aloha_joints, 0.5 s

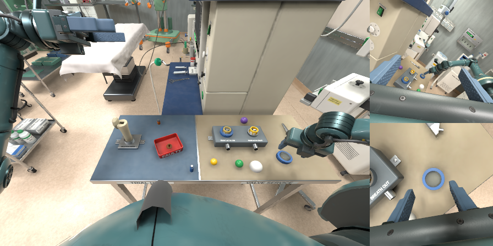R joints 25 98 -52 125 -122 60 80, 341 -455 84, 26 -22 -94, -61 -79 1, 66. L joints 58 31 -21 93 -63 72 -16, 501 90 449, 6 -100 -7, -92 -8 39, 110. Torso joints 488. Base. Head -9 46. Camera 108 -12 537, 69 -10 -72, -15 -99 0
[1.013, 0.548, -0.363, 1.615, -1.102, 1.252, -0.275, 1.00, 0.445, 1.707, -0.912, 2.188, -2.128, 1.048, 1.402, 0.60, 0.488, 0.000, 0.000, 0.000, -0.149, 0.802]

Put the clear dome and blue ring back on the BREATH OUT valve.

[1.013, 0.549, -0.363, 1.616, -1.102, 1.252, -0.275, 1.00, 0.425, 1.698, -0.938, 2.177, -2.170, 1.019, 1.426, 0.60, 0.488, 0.000, 0.000, 0.000, -0.150, 0.802]
